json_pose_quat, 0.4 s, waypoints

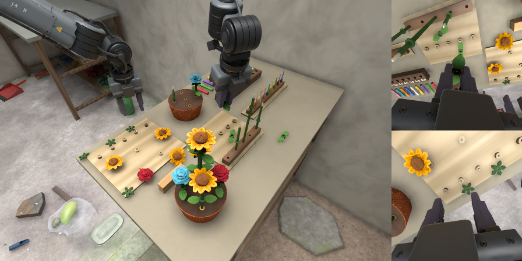R 97 -178 123, 0 0 -100, 9 -100 0, 49. L 270 85 214, -21 -1 -98, 4 -100 0, 17. Base. Camera 723 -150 601, -67 22 -71, 32 95 -2
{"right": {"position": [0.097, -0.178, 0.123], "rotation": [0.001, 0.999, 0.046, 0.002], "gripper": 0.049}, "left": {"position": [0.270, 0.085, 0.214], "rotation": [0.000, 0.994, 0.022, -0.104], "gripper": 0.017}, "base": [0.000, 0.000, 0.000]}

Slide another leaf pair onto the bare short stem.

{"right": {"position": [0.121, -0.284, 0.069], "rotation": [-0.001, 0.998, 0.064, -0.002], "gripper": 0.046}, "left": {"position": [0.144, 0.020, 0.189], "rotation": [0.003, 0.994, 0.028, -0.105], "gripper": 0.011}}
